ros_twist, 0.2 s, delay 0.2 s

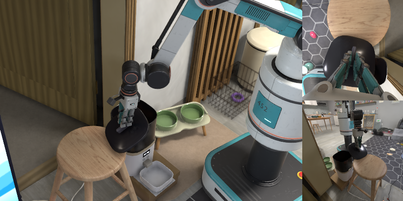R 578 -338 564, 8 -1 -100, -18 -98 -1, 13. Camera 1275 722 1851, -45 -58 -68, -82 57 6

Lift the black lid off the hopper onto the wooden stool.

twist: {linear: {x: 0.084, y: 0.028, z: 0.005}, angular: {x: -0.06, y: -0.23, z: 0.13}}
gripper: {position: 0.000}
